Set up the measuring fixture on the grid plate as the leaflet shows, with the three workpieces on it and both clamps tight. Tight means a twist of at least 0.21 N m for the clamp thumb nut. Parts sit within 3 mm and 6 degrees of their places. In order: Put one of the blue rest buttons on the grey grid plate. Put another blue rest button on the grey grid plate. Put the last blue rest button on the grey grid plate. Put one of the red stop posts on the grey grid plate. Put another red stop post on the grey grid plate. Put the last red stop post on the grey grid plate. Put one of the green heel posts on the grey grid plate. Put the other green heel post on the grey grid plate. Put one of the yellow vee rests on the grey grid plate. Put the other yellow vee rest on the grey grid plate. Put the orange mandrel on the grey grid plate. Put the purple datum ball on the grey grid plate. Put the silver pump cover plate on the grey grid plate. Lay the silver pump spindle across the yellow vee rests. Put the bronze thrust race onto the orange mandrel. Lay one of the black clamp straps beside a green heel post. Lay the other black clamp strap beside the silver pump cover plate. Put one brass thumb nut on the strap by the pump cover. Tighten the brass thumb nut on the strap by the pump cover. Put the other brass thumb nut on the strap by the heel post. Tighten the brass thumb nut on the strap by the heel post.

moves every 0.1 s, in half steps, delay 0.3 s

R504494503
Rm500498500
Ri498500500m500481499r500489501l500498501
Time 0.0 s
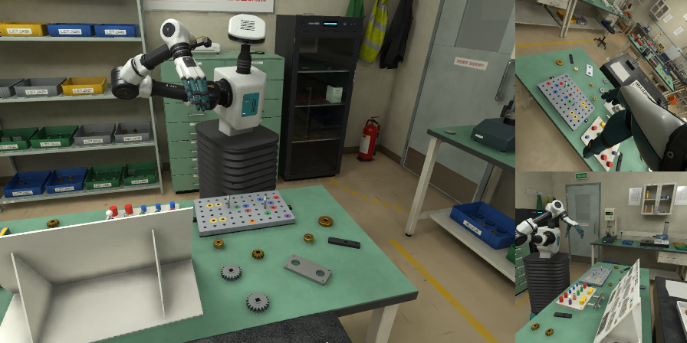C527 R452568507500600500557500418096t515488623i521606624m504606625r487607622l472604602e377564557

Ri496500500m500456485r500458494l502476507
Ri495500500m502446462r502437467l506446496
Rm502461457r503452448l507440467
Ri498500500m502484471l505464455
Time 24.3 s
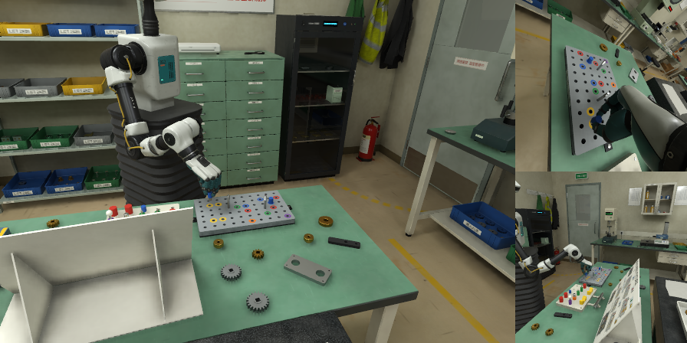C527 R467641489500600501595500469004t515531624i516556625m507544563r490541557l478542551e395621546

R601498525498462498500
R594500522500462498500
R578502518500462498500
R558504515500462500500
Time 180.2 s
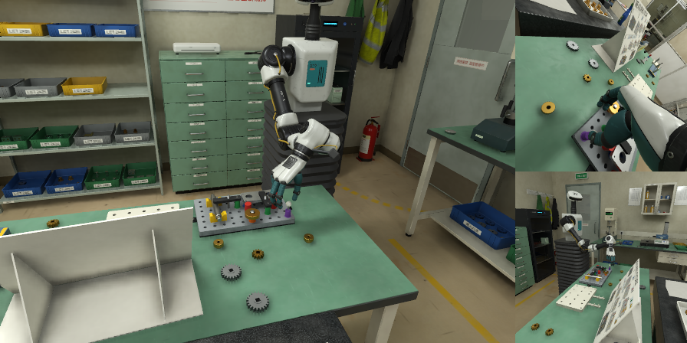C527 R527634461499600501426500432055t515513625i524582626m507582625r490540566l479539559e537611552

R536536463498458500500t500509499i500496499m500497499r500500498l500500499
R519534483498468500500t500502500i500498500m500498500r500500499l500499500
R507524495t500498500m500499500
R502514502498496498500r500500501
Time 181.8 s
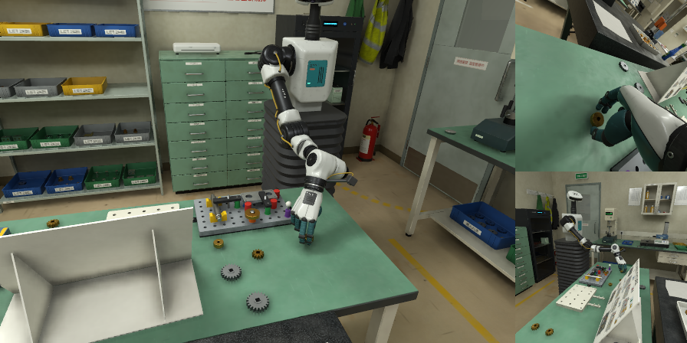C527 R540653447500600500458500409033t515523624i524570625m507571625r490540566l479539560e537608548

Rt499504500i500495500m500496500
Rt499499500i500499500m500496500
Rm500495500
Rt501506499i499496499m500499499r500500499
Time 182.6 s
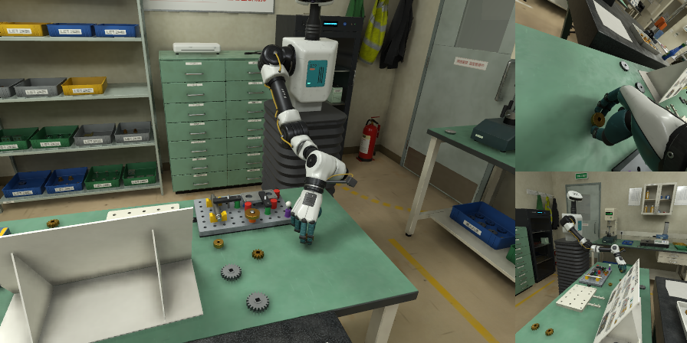C527 R540653447500600500458500409024t515526624i524564625m507565625r490540564l479539558e537608548

R478432527500464500500i499493498r500500497l500500498
R461424547500460500500t502511498r500500497l500500498
R444430562500458500500t501512497i499492497m500495498r500500497l501501498
R434440573500458500500t501514497l501501498
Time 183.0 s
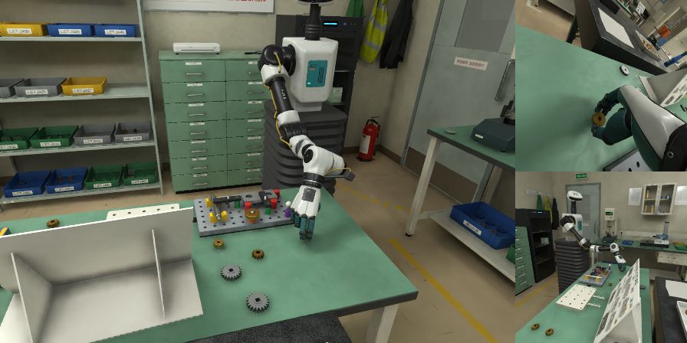C527 R538646449500600500471500404024t515526624i524564626m506565625r490540561l479539556e534611551

R430454578502458500500m500494498r500501498l500501498
R429462580502458500500l500500498
R429470580502458500500r500501498l500501498
R429478580502458500500
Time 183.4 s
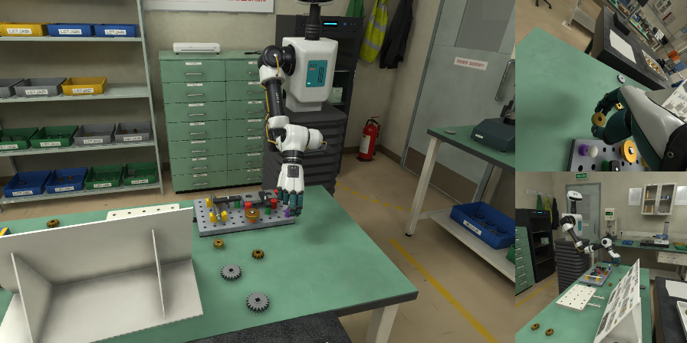C527 R526635463499600499500499400023t515526624i524563625m506565625r490540558l479540553e519619559

R441488570502458498500
R453496558502458498500t502514496m500495498r499502499l500501500
R470504538502468498500
R487510518502484498500
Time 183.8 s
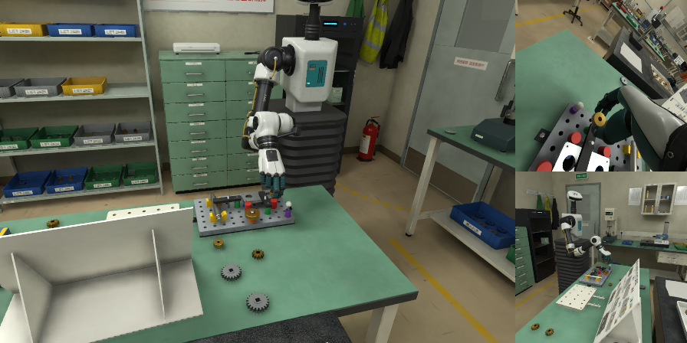C527 R512630478499600499529500404023t514526624i524563625m506565625r491541556l479541551e490621569

R499510504
R502508500
R502502500
hold
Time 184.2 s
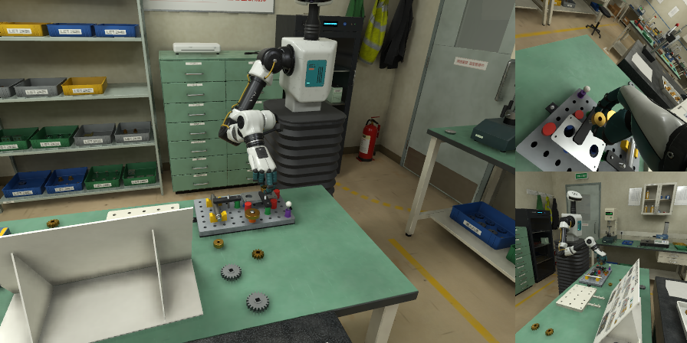C527 R508632483500600500543500410023t515526624i524563625m506565625r490543556l478542551e475616574

hold
hold
R504500501497500504500
R506504501497500506500
R506508503
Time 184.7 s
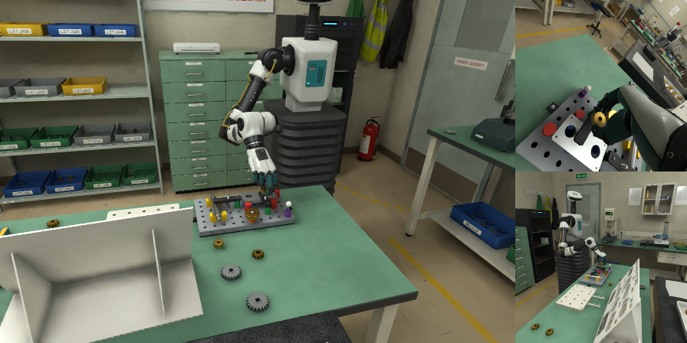C527 R508633483500600500542500409023t515526624i524564625m506565625r490543556l478542551e475616574

R502506502
R500506502
R500506500
R502508500
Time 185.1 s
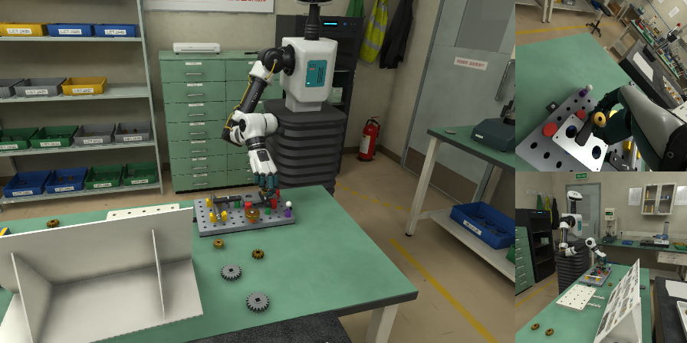C527 R508635483498600499542500409023t515526624i524564625m506565625r490543556l478542551e478618575

R502506502
R502504502
hold
hold
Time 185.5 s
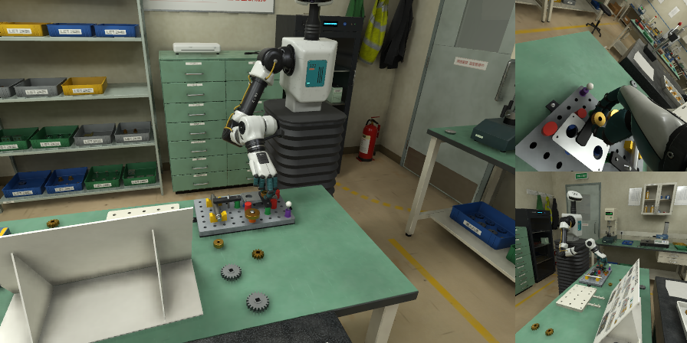C527 R508637483498600499542500409023t515527624i524564625m506565625r490543556l478542551e479618575

Rt501507499i499496499m500497499
Rt500499500i500499500m500499500
R502498502t500498500i500502500m500502500
Rt500496500i500504500m500504500
Ri500504500m500504500
Rt500499500
Ri500503500m500502500r500498503l500500502
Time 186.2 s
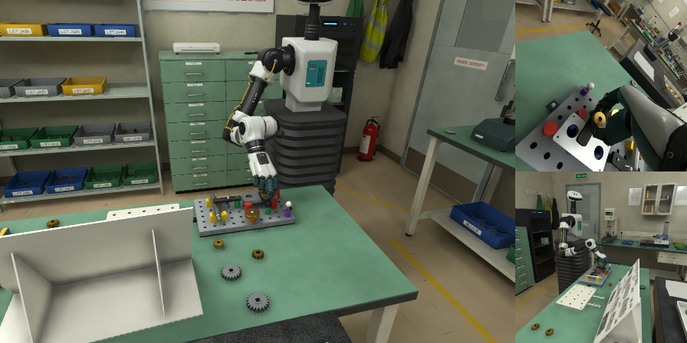C527 R508637483498600499542500409029t515523624i524567625m506568625r490543556l478542551e479618575

Rr500498506l501498505
Ri500502500m500501500r500498506l501497504
R502496500501500496500r500500502l501498504
Rr500500502l500500503
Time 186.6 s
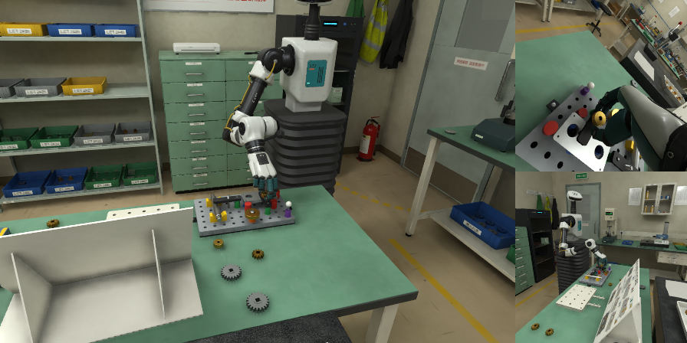C527 R508637483498600499542500409033t515523624i524570625m506571625r490541559l478541553e479618576

R498496502r500500502l500500502
R514498500r500499503l500500502
R541498496r500500502
R545498511r500500502
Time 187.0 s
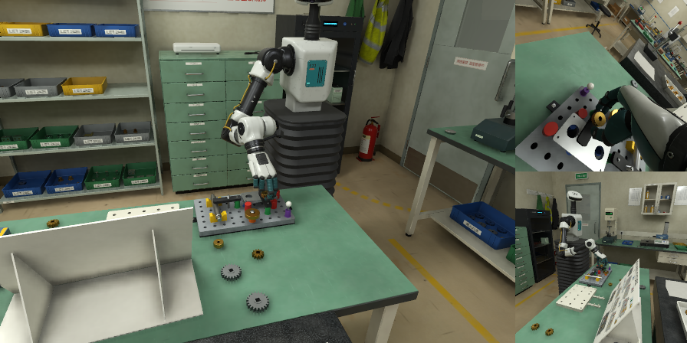C527 R508637483499600500542500409033t515523624i524571625m506571625r490540564l479540558e477618576

R519494537t501501500
R482496542500500500500
R454496513
R442498483
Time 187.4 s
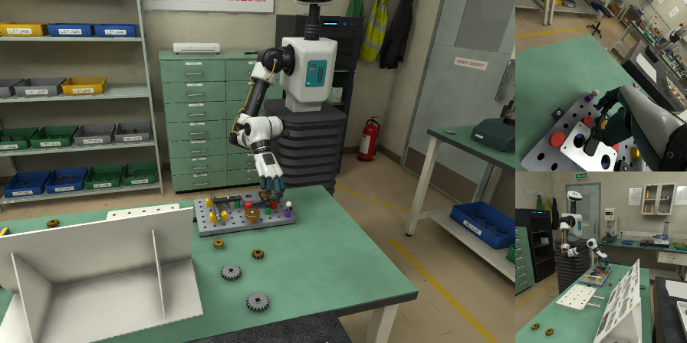C527 R514637485499600500542500409034t515522624i524571625m506571625r490540566l479540559e485622577

R433500472
R455500465m499491498
R492500456i498492499
R545496470m500499500
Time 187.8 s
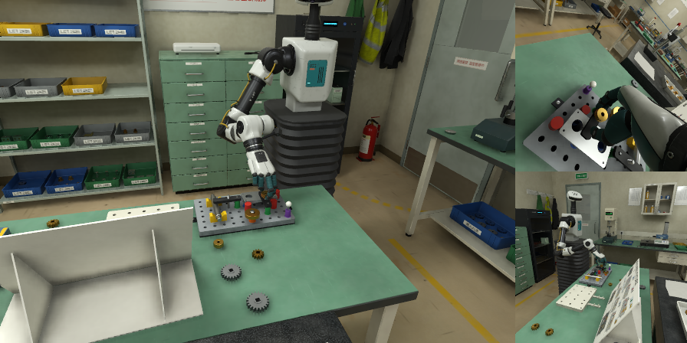C527 R504637484500600499543499410038t515523624i526578626m506573626r490540566l479540559e469613578

R584494505i500499500m500501500
R577496542i500501500
R539496563
R489498549
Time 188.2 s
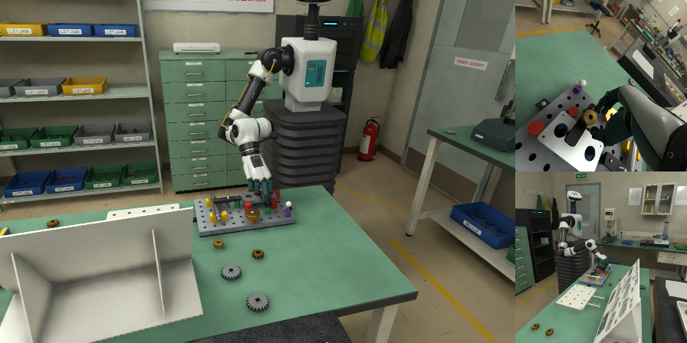C527 R508637479499600500542500409038t509518624i524570625m506570625r490540566l479540559e481618573

R454498513
R440498481
R434500470
R453500465m499491499
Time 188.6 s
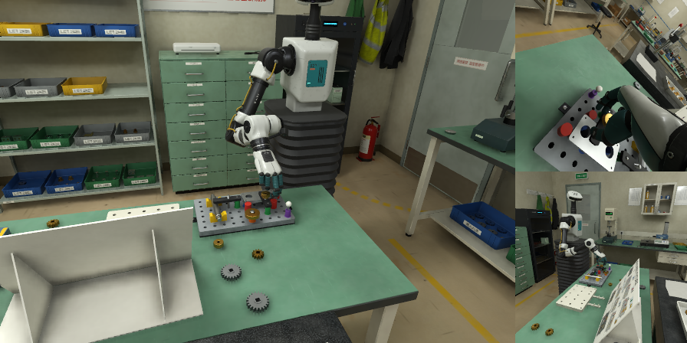C527 R509637487500600499543499410038t515522624i524572625m508579626r490540566l479540559e477619579

R494498457i498493499m500497500
R545496470i499496500
R584496507i500499500m500501500
R577496542
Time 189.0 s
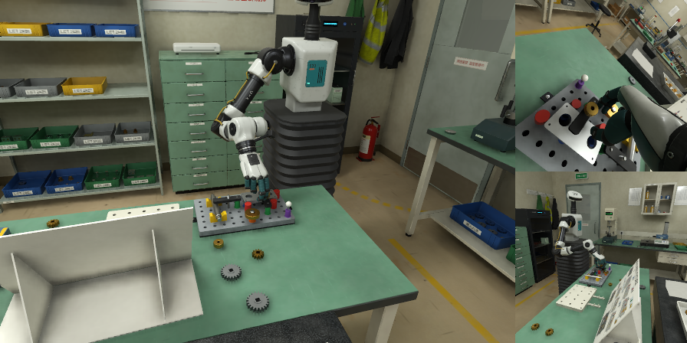C527 R502637480500600500543500409034t515523624i524572625m506570625r490540566l479540559e470613574

R539496563
R487496549t504506500
R454498513t501501500
R440498481
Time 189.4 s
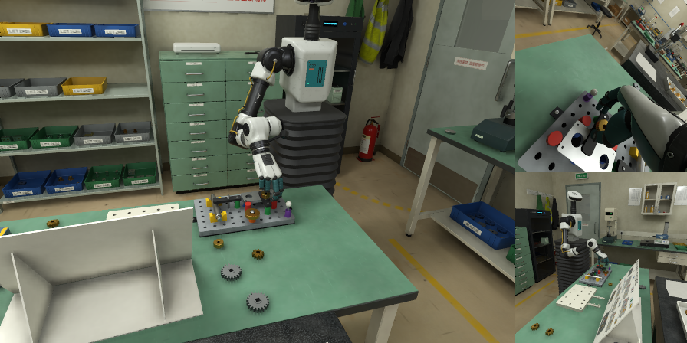C527 R514637485500600500542500409035t515521624i524571625m506571625r490540566l479540559e485622577

R434500470
R453500465m499491498
R492500456i498493499
R545496470m500499500
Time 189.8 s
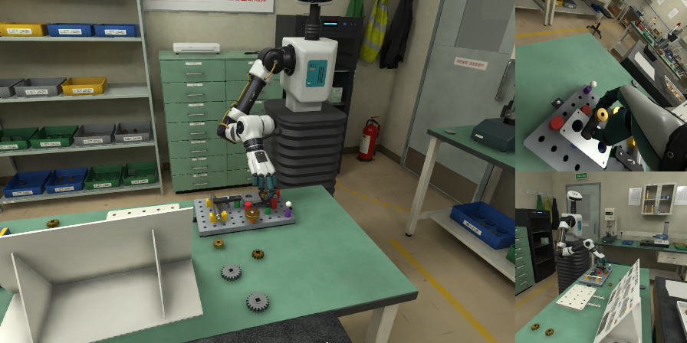C527 R503637483500600500543500410038t515522624i525577626m506572625r490540566l479540559e469614578

R584494505m500501500
R577496542
R539496563t506505500m500501500
R489498549t504507499
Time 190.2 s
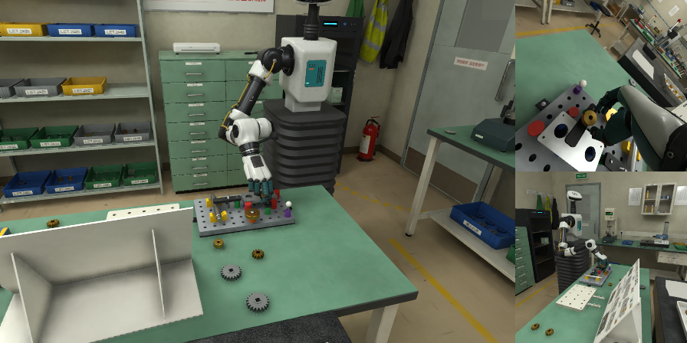C527 R511637480500600500542500409041t509514625i523571625m506571625r490540566l479540559e481618573

R454498513t501502500
R440498483
R431500472t499499500
R453500465i500499500m498491499
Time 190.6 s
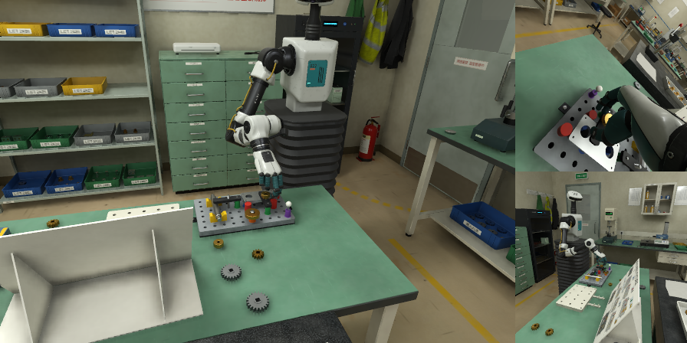C527 R509637487500600499543499410037t516523624i523571625m508578626r490540566l479540559e477619579

R492500456i498492500
R545496470m500499500
R584494505i500499500m501501500
R577494542
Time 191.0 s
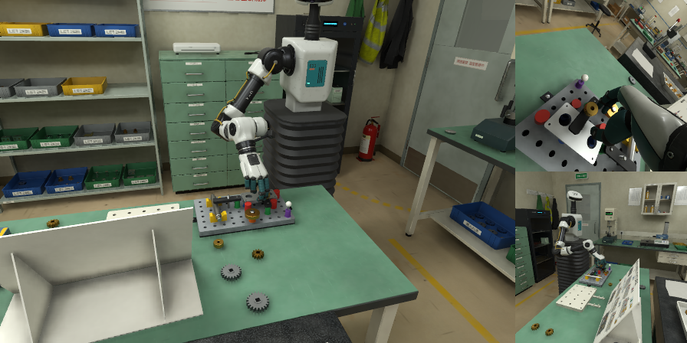C527 R503638479500600500542500409034t515522624i524571626m506570625r490540566l479540559e470613575

R539496563t507505500i500501500m500501500
R489498549t505507500
R454498513t501502500
R440498483
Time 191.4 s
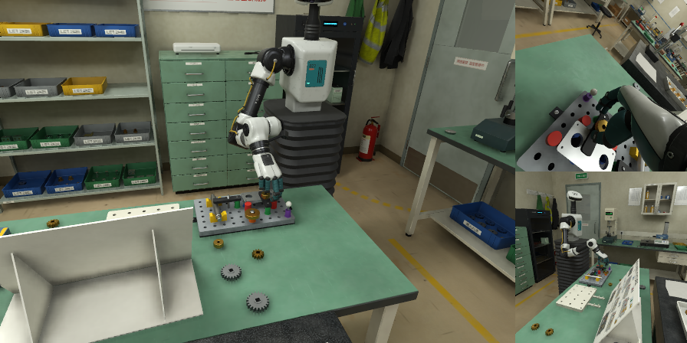C527 R514637487499600500542500409035t515521624i524571626m506571625r490540566l479540559e485621577

R431500472m499495499
R455500465m499491498
R494500457i499492499
R545496470m500499500
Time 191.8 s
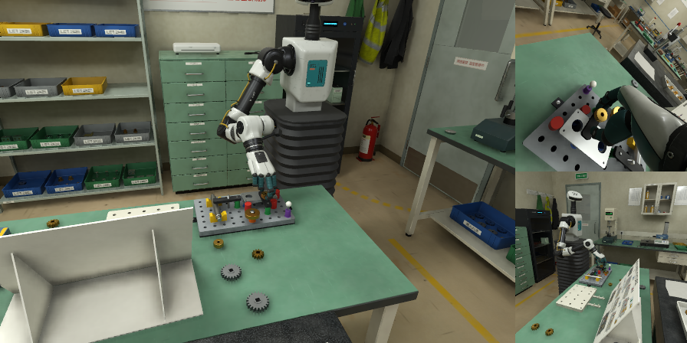C527 R504637484500600499543499410038t515523624i525578626m506574626r490540566l479540559e469613578

R584494505i500499499m500501500
R581494526i500501500
R549494522t507505500i500501500m500501500
R515496506t506509499
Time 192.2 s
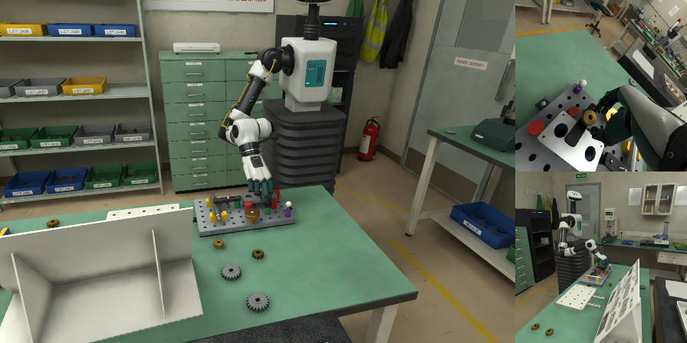C527 R508638479499600500542500409038t509518624i524570625m506570625r490540566l479540559e481618573

Rt501502500
hold
hold
hold
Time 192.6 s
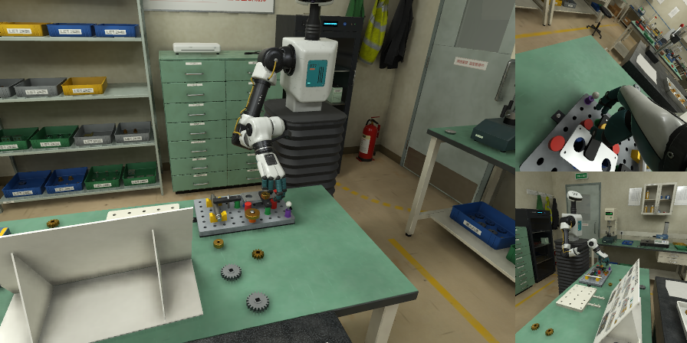C527 R515637482500600500542500409033t516523624i524571625m506571625r490540566l479540559e488622574

R504496503
R504498503
hold
hold
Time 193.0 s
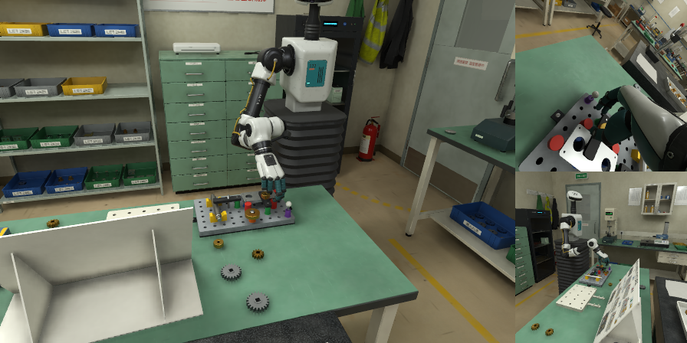C527 R515637482500600500542500409034t515522624i524571625m506571625r490540566l479540559e488622574

hold
R494496529
R484496550
R465496533
R450496497
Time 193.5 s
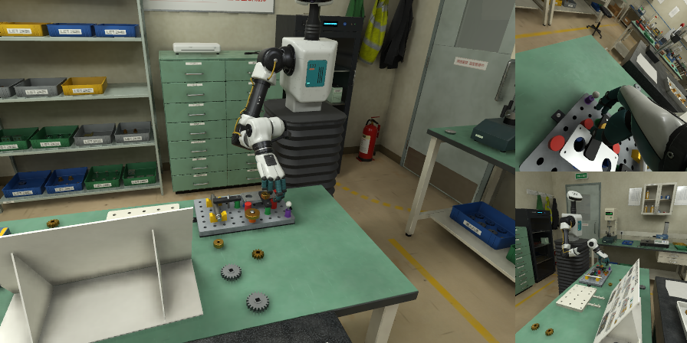C527 R514638483500600500542500409034t515522624i524571625m506571625r490540566l479540559e486622575

R437498472
R440500467m498491498
R470500459m499492499
R516498458i498492499m500498500
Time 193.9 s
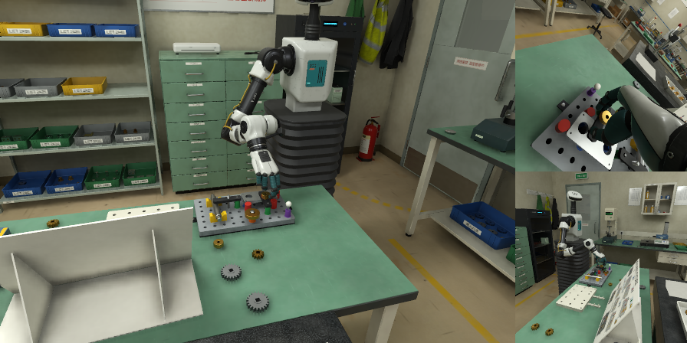C527 R507637485500600499543499410039t515522624i525576626m507577626r490540566l479540559e471615578

R567496486i499498500m500501500
R587496525
R560496556i500501500m500501500
R515496561t508508500
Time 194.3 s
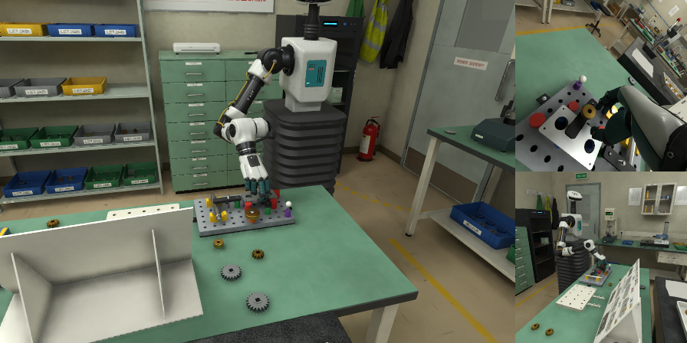C527 R506638478500600500542500409034t513521624i523570625m506570625r490540566l479540559e478617572

R469498532t502503500
R446498496t500501500
R435498472t499500500
R438500466m499492499
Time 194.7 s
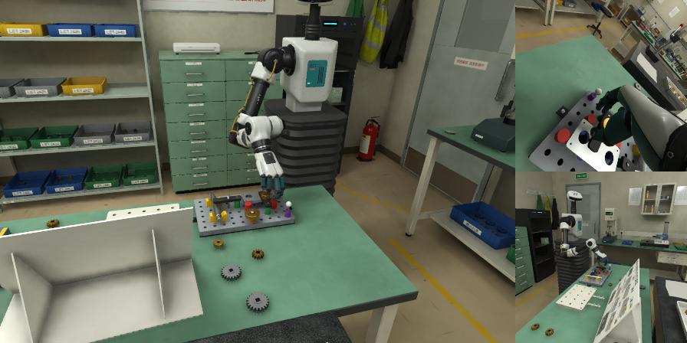C527 R513637488499600499542500409034t516522625i523571625m506571625r490540566l479540559e479620580

R471500461i499495500m499492499
R518498458i499492500m500498500
R567496486i500498500m500501500
R587496525
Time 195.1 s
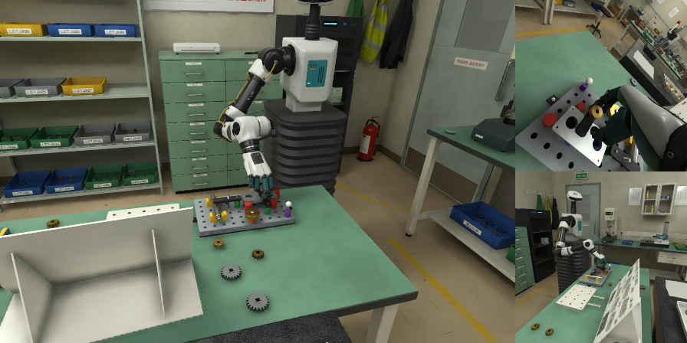C527 R501638481500600500543500410034t515523625i524573625m506570625r490540566l479540559e468613576

R558496555i500501500
R517496561t508508500
R469498532
R446498496t501501500
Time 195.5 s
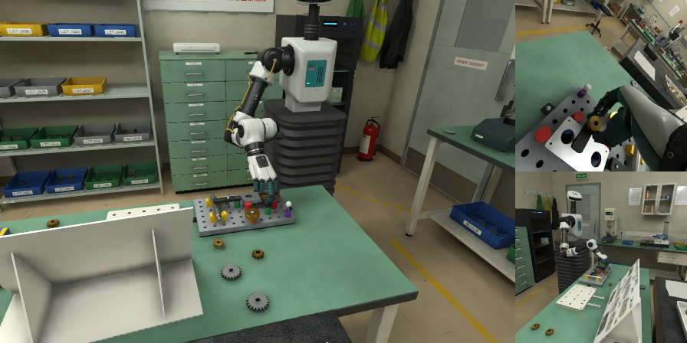C527 R513638482500600500543500410039t511517625i524571625m506571625r490540566l479540559e485621576

R435498474
R440500469t499500500m498492498
R472500459m499492498
R518498458i499492499m500498500
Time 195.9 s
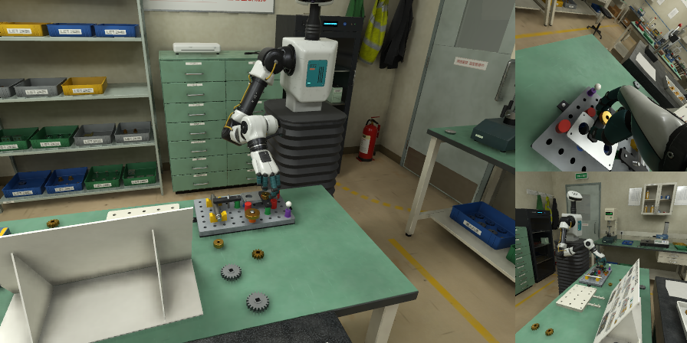C527 R506637485500600499543499410039t516523625i525576626m507577626r490540566l479540559e471615578

R567496486i500498500m500501501
R587496525
R558496555m500501500
R515496561t509508500
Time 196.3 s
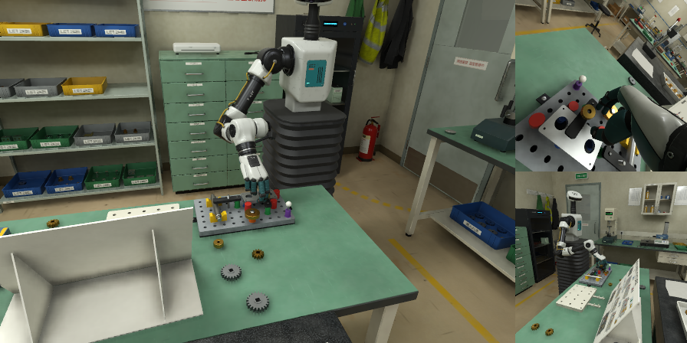C527 R504638478500600500542500409033t515523625i524571625m506570625r490540566l479540559e478617572

R469498532t503503500
R446498496
R437498472t499500500
R438500466m498492499
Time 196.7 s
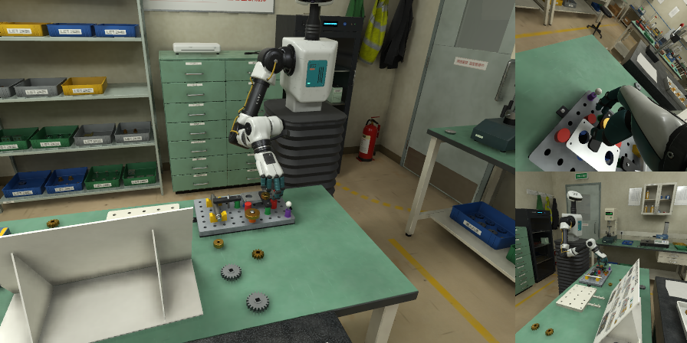C527 R512638488500600499543500410034t516522625i524571626m506573626r490540566l479540559e479620580

R470500459m499492498
R516498458i498493498m500498499
R567496488i499498499
R586494523i500501500
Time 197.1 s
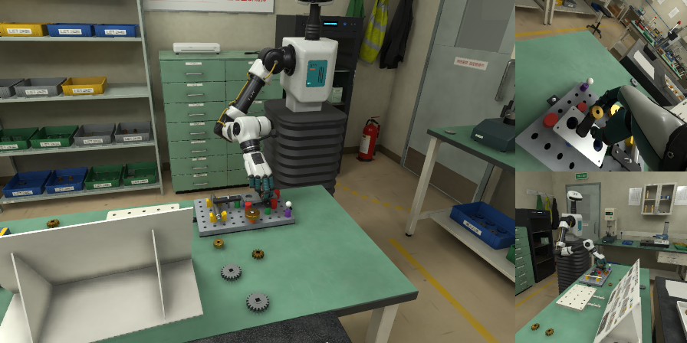C527 R502638481500600500543500410034t515523625i524572626m506571625r490540566l479540559e469613576

R553494538m500501501
R508494529t510508500
R472498512
R468500497t501501500
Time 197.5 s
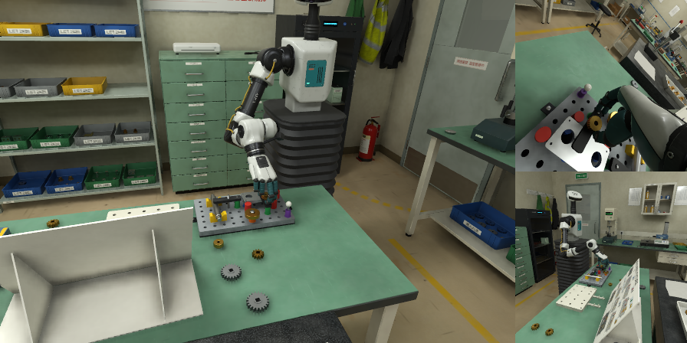C527 R513638481500600500543500410040t509516625i523571625m506571625r490540566l479540559e485621575

R481498493
hold
hold
hold
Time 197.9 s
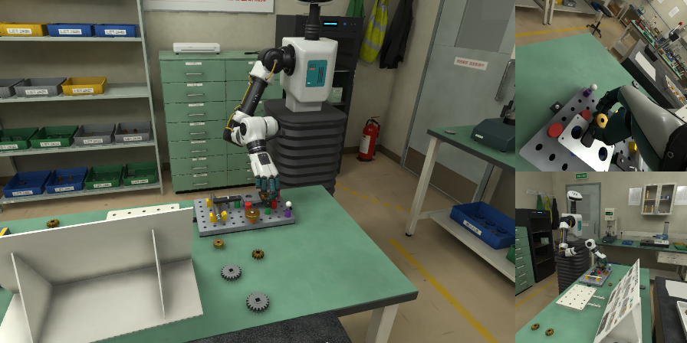C527 R508638483500600500542500409034t516523625i524571625m506571626r490540566l479540559e477618576

hold
R500500500t499506500i500495500m500494500
R500502500
Rt500506500i500495500m500494500
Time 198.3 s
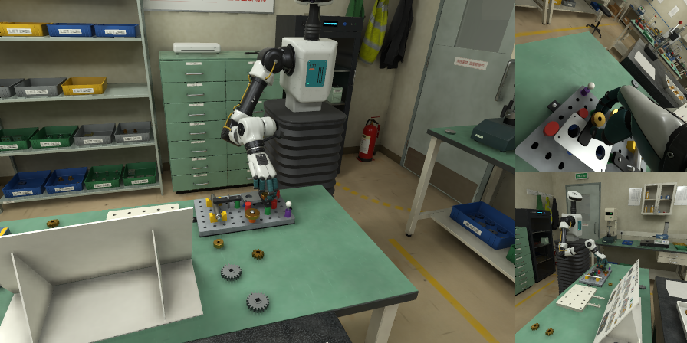C527 R508638483500600500542500409034t516523625i524571625m506571626r490540566l479540559e477618576

Rt500500499i500495500m500494499
Ri500495500m500499499
Rt501510498i499496499m500495498
Rt502526492i498491496m500489495r500501498l500500498
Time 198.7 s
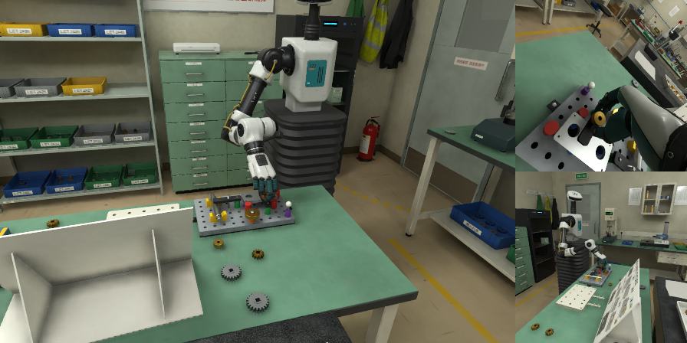C527 R508638483500600500542500409025t515526625i524566626m506566626r490540566l479540559e477618576

Rt504539484i498484494m499483492r500500497
Rt505540482i498482493m499481491r500500497l501500497
Rr500500497
Rt504538483r500500497l501501498
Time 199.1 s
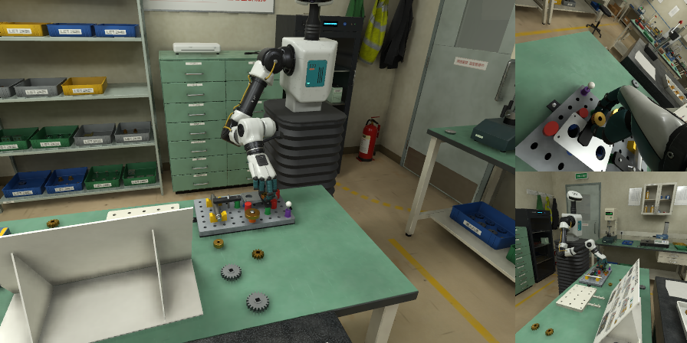C527 R508638483500600500542500409022t515528624i524565625m506565625r490540564l478540558e477618576

R500496500500508500500t502530488i497487496m500484493r500500497l500500498
R500496500500524500500t502531488r500500497l500500498
R500496500500536500500t503535485i497485495m500482492l500500498
R500496500500542500500t505538483i497483494m499480491r500501497l500501498
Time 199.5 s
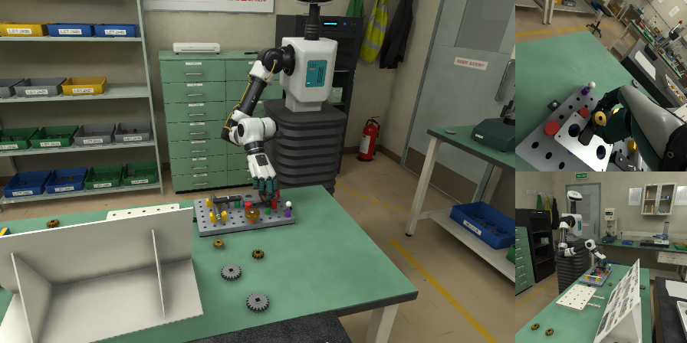C527 R508638483500600500542500409021t516529624i525564625m506565625r490540561l479540555e478618576

R500496500500544502500l500501498
R500496500500542502500
R500496500500542502500t509537483r500501499l500501499
R500496500500542500500
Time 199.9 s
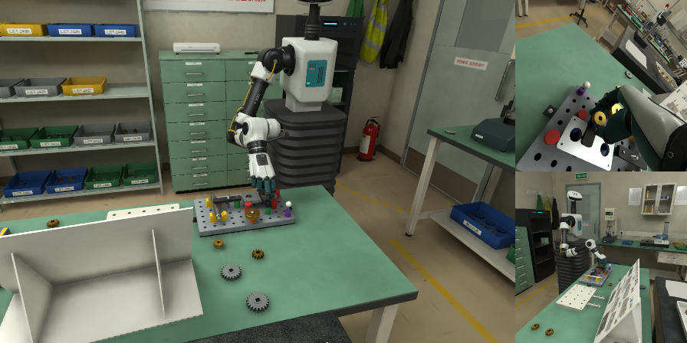C527 R508638483500600500519500402020t512529624i525563625m506565626r490541558l479541552e488623578

R500496500500544500500
R500496500500542502500t511537483i496484493r499502499
R500496500500536502500
R498496500500526502500t513537483
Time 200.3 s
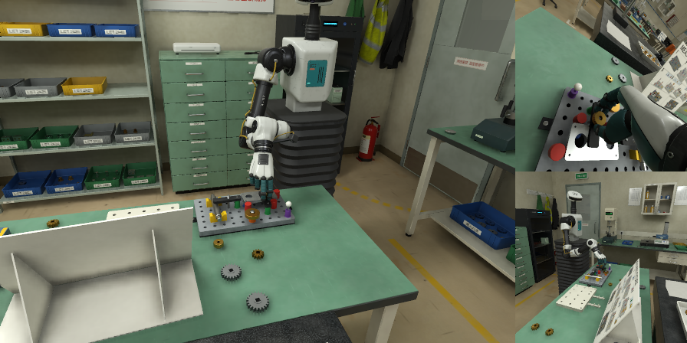C527 R508638483501600500490500401020t510529624i525563625m506565626r490542556l478542551e499626577

R498496502502520502500
R498496502502516500500t515538482m499480490
R500496502500516500500
R500496502500514500500
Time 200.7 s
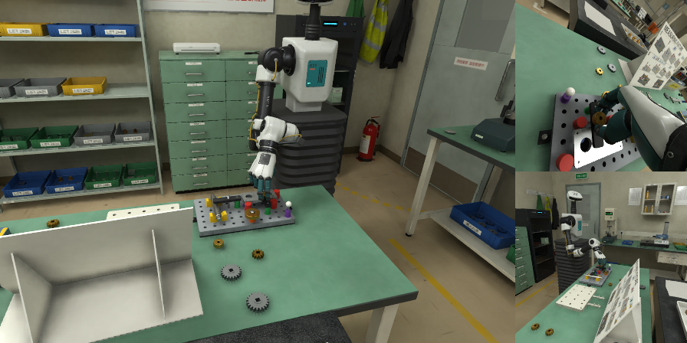C527 R508638483500600500467500406019t510529624i525562624m506565625r490543556l478542551e507627576

R500496502500516502500
R500496500500516502500t515538482i496483493
R500496500500516500500
R498496502500516500500
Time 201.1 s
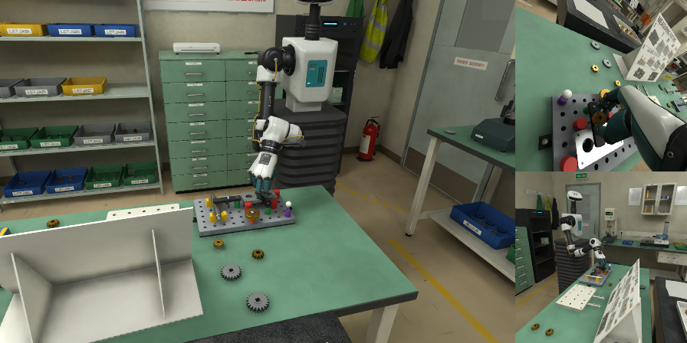C527 R508638483500600500459500409019t510530624i525563624m504564625r490543556l478542551e510627576

R498496502500516500500
R500496502500516502500
R500496502500516502500t516538482i495482493m501481491
R502496502500496500500
